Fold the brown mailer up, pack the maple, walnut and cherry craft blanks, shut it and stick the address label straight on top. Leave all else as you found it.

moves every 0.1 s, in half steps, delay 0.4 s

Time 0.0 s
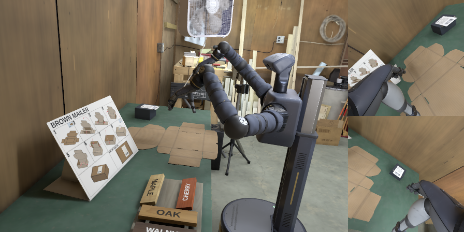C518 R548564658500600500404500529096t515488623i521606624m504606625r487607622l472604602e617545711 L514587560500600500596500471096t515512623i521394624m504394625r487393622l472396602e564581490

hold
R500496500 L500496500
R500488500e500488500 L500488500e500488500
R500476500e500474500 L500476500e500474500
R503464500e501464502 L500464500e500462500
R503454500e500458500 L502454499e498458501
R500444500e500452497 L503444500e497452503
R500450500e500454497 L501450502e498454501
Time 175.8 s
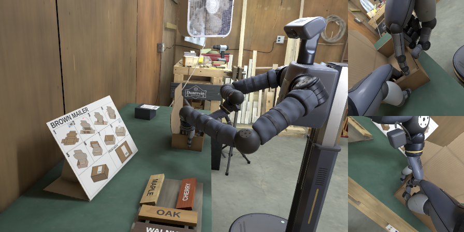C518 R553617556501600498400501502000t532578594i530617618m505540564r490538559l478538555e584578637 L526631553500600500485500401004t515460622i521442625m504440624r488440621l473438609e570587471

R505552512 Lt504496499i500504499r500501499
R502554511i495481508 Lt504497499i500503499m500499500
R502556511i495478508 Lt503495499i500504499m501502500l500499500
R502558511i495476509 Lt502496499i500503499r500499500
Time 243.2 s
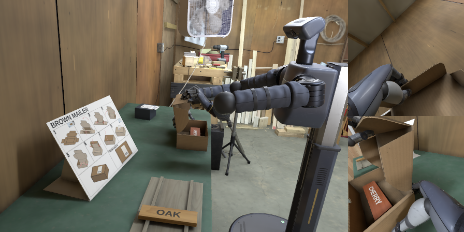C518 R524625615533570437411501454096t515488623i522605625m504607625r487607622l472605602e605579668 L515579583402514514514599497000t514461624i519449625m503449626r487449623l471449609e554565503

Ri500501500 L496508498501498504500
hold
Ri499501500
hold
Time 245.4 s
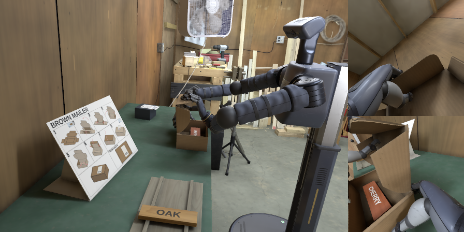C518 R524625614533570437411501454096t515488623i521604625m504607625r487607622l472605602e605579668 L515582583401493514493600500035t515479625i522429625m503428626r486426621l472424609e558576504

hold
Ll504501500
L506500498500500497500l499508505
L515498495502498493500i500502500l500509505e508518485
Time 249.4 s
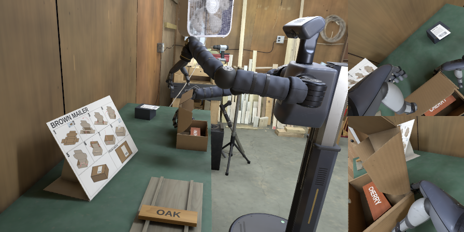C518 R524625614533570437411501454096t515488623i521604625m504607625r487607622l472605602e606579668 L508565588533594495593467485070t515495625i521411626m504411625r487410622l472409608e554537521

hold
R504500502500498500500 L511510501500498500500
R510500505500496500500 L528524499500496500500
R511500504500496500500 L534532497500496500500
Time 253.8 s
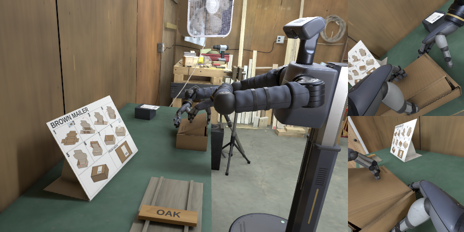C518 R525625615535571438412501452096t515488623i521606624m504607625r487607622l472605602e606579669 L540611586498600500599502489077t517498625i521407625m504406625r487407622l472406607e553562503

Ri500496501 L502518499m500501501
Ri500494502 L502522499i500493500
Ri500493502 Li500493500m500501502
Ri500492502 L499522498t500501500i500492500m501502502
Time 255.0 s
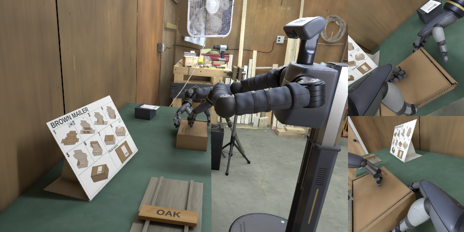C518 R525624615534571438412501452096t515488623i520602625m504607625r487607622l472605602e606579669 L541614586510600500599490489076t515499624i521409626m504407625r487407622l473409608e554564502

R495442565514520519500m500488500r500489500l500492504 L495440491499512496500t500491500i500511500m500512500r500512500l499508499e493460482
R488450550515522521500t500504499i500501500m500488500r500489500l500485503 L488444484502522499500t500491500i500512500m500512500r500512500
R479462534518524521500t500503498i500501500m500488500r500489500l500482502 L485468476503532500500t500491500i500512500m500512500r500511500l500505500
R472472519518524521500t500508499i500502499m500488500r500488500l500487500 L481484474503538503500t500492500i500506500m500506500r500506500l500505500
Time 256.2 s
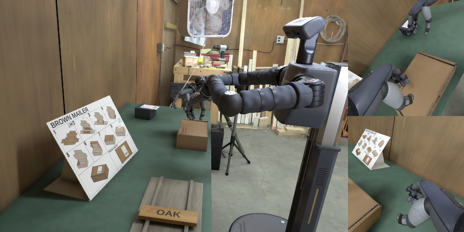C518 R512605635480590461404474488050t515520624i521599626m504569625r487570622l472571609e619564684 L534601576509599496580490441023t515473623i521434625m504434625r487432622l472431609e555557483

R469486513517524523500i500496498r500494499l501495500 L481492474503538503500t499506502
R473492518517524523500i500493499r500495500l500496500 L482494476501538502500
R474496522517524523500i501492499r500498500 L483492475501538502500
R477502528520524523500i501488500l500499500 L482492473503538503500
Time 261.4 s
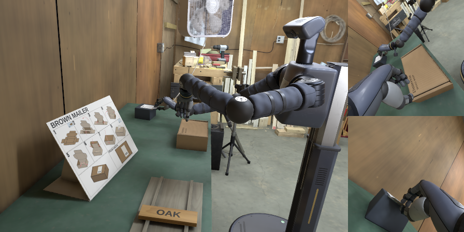C518 R477617668422550537451414514001t516537624i521554625m504553625r487551622l472554609e604596652 L520596557500600498498498400025t515474624i521433625m504433625r487432622l472431609e559557469

Rt502518492i499490495m500495497
Rt502520492i499489495r501496498
Rm501495498r501495497
hold
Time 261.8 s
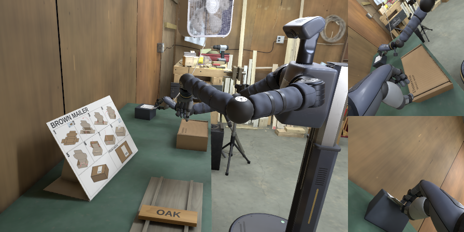C518 R477617668422550537451414514000t515538624i521552626m504551625r487549622l472550610e604595652 L520596557500600498498498400025t515474624i521433625m504433625r487432622l472431609e559557469

hold
Rr501496498e496486514
Re491474521
Re490472519
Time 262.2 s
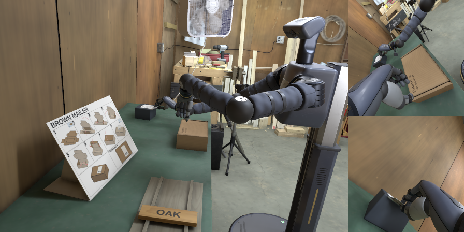C518 R477617668422550538451414513000t515540624i522551625m504551625r487549622l472548609e604595652 L520596557500600498498498400025t515474624i521433625m504433625r487432622l472431609e559557469

Re490472516
Re489472515
Re489472512
Re488472510
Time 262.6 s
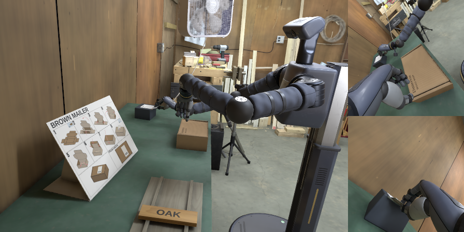C518 R477617668422550538451414513000t516540624i522551625m504551625r487549622l472548609e603591656 L520596557500600498498498400025t515474624i521433625m504433625r487432622l472431609e559557469

Re487470509
Re488470508
Re488474505
hold
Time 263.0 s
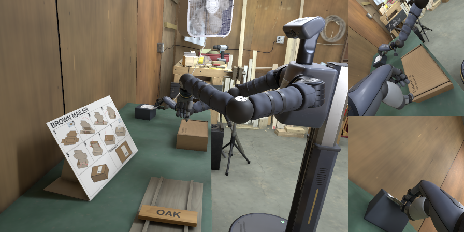C518 R477617668422550538451414513000t516540624i522551625m504551625r487549622l472548609e600585658 L520596557500600498498498400025t515474624i521433625m504433625r487432622l472431609e559557469

hold
R503488500
R504476499
R506468498
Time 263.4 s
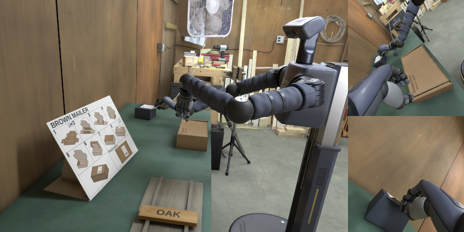C518 R477617668422550538452414513000t516540624i522551625m504551625r487549622l472548609e598580659 L520596557500600498498498400025t515474624i521433625m504433625r487432622l472431609e559557469

R506468498
R504470499
R504470499
R506462498e508478522
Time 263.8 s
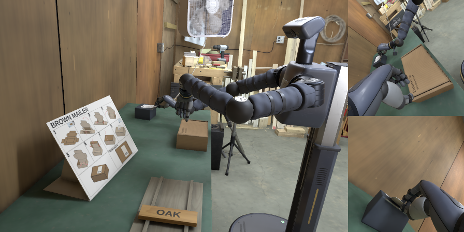C518 R477613668422550537451414514000t516541623i522551625m504551625r488546621l472548609e599579662 L520596557500600498498498400025t515474624i521433625m504433625r487432622l472431609e559557469

R507452499e511472525
R510434497e514468528
R513422494e516464531
R521426482500498500500e519466531
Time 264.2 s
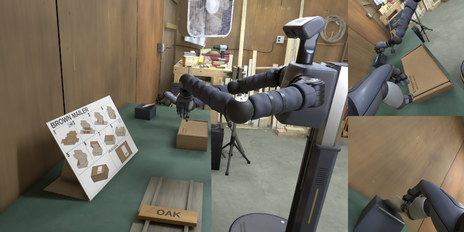C518 R479606668422550538451414514000t516541623i522551625m504551625r488545620l472548609e601575666 L520596557500600498498498400025t515474624i521433625m504433625r487432622l472431609e559557469

R532442464499496498500
R545466442499496498500
R554484425500496497500
R557498416499494496500e515500511
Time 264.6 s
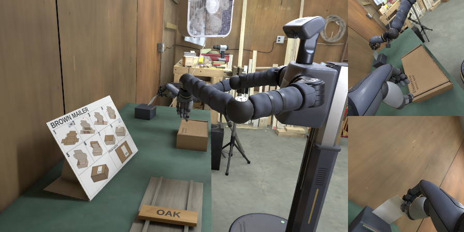C518 R482592666422550537451414514000t516541623i522551625m504551625r488545620l472548609e604568672 L520596557500600498498498400025t515474624i521433625m504433625r487432622l472431609e559557469

R558500414499494496500e508498506
R559500412499494496500e504504502
R561500411499494496500e502508499
R562500412499494496500e495508494
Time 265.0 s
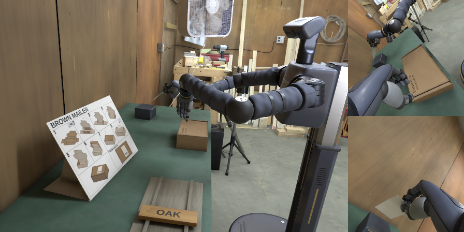C518 R493587651422552534449415512000t516541623i522551625m504551625r488545620l472548609e609567676 L520596557500600498498498400025t515474624i521433625m504433625r487432622l472431609e559557469

R561500411500494494500e488508489
R561500411500494494500e484512485
R559500412499494496500e480518477
R559500412499494496500t503516493i498489495m500494497e477520473
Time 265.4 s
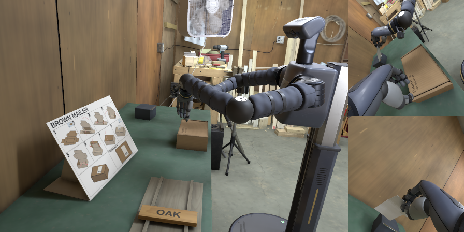C518 R506586632422555530446417511000t516541623i522551625m504551625r488545620l472548609e609568676 L520596557500600498498498400025t515474624i521433625m504433625r487432622l472431609e559557469

R559500412499494496500e471520467
R561500411499494496500e469522464
R559500412499494496500e467526455
R556502418499494496500e465524451
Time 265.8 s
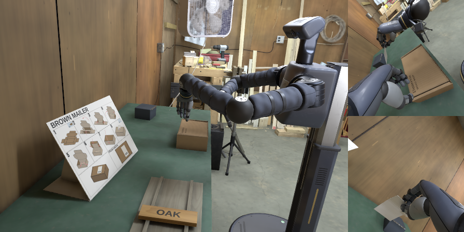C518 R519586613423557526442419508000t516541623i521551625m504551625r488545620l472548609e605571672 L520596557500600498498498400025t515474624i521433625m504433625r487432622l472431609e559557469

R551506427499494496500e470524450
R537524447e483526462
R522536470
R510528487
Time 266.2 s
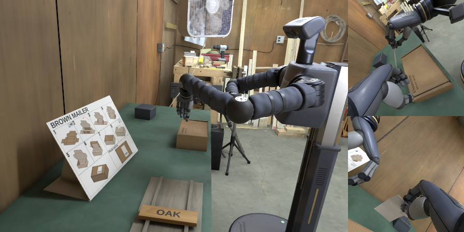C518 R532586594423560522440421506000t515541623i520552625m504551625r488545620l472548609e598576662 L520596557500600498498498400025t515474624i521433625m504433625r487432622l472431609e559557469

hold
R500500500500498500500
hold
hold
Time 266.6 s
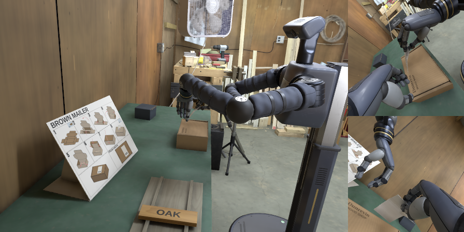C518 R537592586424561521439421506000t515541623i520552625m504551625r488545620l472548609e596581656 L520596557500600498498498400025t515474624i521433625m504433625r487432622l472431609e559557469

R500514500
R500526500
R503532500
R506532500
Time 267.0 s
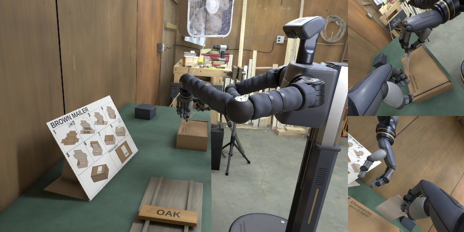C518 R537592586423561520439421505000t515541623i520552625m504551625r488545620l472548609e596581656 L520596557500600498498498400025t515474624i521433625m504433625r487432622l472431609e559557469

R508530501e504510499
R513530500t502515494e504508499
R514528498
R517526498500500497500
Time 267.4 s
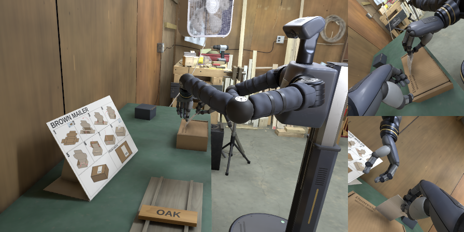C518 R538598586423561520439421505000t515541623i520552625m504551625r488545620l472548609e598584656 L520596557500600498498498400025t515474624i521433625m504433625r487432622l472431609e559557469

R517526498
R516526500499500496500
R514528498499500496500
R513526500499500496500
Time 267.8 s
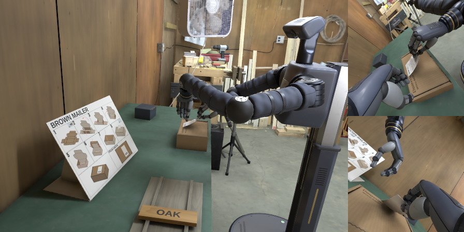C518 R541605586424561520438422505000t515541623i520552625m504551625r488545620l472548609e599587655 L520596557500600498498498400025t515474624i521433625m504433625r487432622l472431609e559557469

R507516499500500497500
hold
R500502500
hold
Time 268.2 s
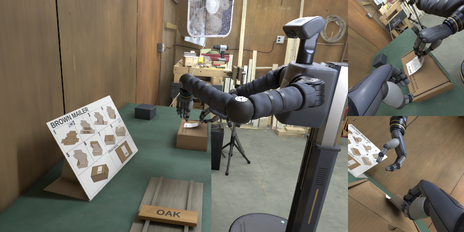C518 R544610586426564520436423505000t515541623i520552625m504551625r488545620l472548609e601590655 L520596557500600498498498400025t515474624i521433625m504433625r487432622l472431609e559557469

hold
hold
hold
hold
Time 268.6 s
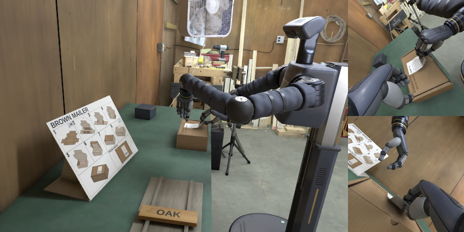C518 R544611586426564520436424505000t515541623i520552625m504551625r488545620l472548609e601590655 L520596557500600498498498400025t515474624i521433625m504433625r487432622l472431609e559557469

hold
R498502504500498500500 L502504527
R497502508500496500500 L504506554
R495500512500496500500 L509508574
R496500511500494500500 L509508584e480498562
R497500505e499488511 L509508587500502500500e481496569
R498500501 L508508583e485498568
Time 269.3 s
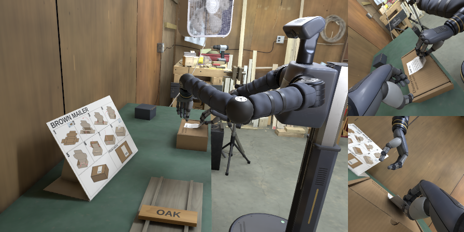C518 R544611586426564520435424504000t515541623i520552625m504551625r488545620l472548609e602590656 L521597561500600498498498400025t515474624i521433625m504433625r487432622l472431609e558558473

L507508573
L506506559
L504502536
hold
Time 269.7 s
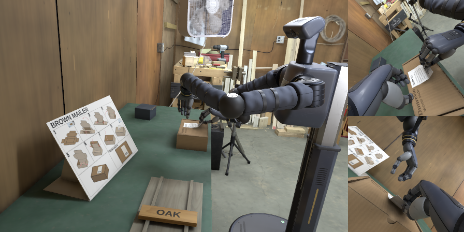C518 R543611588425564518435424502000t515541623i520552625m504551625r488545620l472548609e602588659 L523598579501600498497498400025t515474624i521433625m504433625r487432622l472431609e554558488

hold
hold
hold
hold
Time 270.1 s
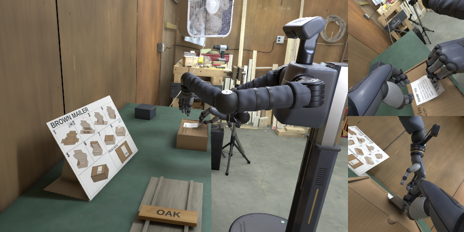C518 R543611588425564518435424502000t515541623i520552625m504551625r488545620l472548609e602588659 L524600589501600498497498400025t515474624i521433625m504433625r487432622l472431609e553558495

L501530502496502501500
L503558503491502502500
L504560505493502501500
L501546504494502500500
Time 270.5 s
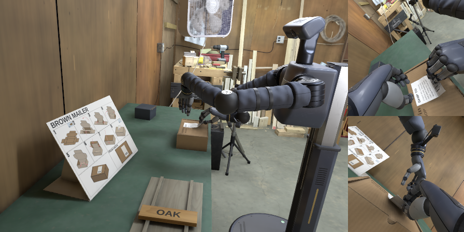C518 R543611588425564518435424502000t515541623i520552625m504551625r488545620l472548609e602588659 L524600589500600498497498400025t515474624i521433625m504433625r487432622l472431609e553558495

Rt501514495m500494497r501498499 L501536502
L501530502
L500528500
L500528500e503506497
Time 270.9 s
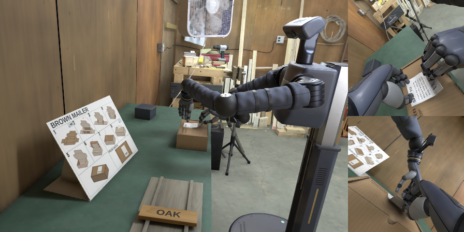C518 R543611588425564518435424502000t515541623i520552625m504551625r488545620l472548609e602588659 L524611590500600493495493400025t515474624i521433625m504433625r487432622l472431609e553562498

L500524497
Rt502515494r499500500
Rr499502501 Li500496502m500497502
Lt500499500m500496502
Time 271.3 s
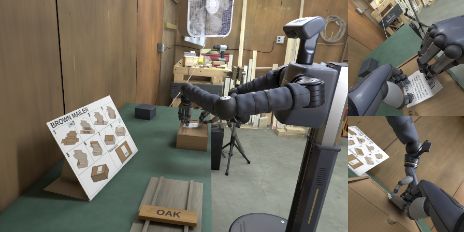C518 R543611587425564518436424502000t515541623i520552625m503551625r489544620l472548609e602588659 L524615590499600494495494400023t515474624i521436624m504435624r487432622l472431609e554564498

Li500495502m499495502
L499524493m499495502
Rt501511496i500491497m501496498r500499500 L499524493497500500500i500494502m499494502
Rt500504499i500497499m500499499r500499500 L499524493507500499500m500494503
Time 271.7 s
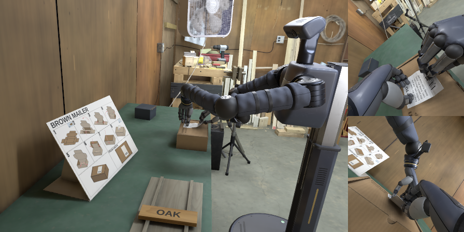C518 R543611587425564518436424502000t515541623i520552625m503551625r488545620l472548609e602588659 L524615591499600494495494400023t515474625i521436624m504436624r487432622l472431609e554564498

Rt500499500i500501500m500501500r500501500l500501500 L498524491517502498500i501493503
Rt500498500i499502500m500502500r500503500l500503500 L499524493514502498500i501493502
Rt500497500i500504500m500503500r500505500l500504500 L499524496504500499500t500501500
Rt500496500i500505500m500504500r500505500l499505500
